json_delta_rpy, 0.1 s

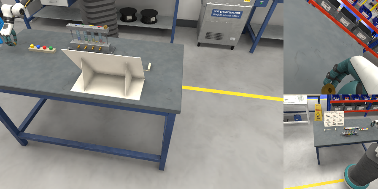R 344 -779 916, 1 0 -100, 76 -66 0, 19, tips 15 30 124, 24 63 126, 6 65 126, -10 43 56, -22 42 51. Base. Camera 1888 -592 1663, -61 35 -71, 49 87 1

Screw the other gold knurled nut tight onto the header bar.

{"arm": {"position": {"x": 7.2, "y": 5.8, "z": 3.2}, "rotation": {"roll": 0.2, "pitch": 0.0, "yaw": 2.0}, "grip": 0.04}, "base": {"forward": -0.1, "left": 0.2, "turn_left": -0.1}}
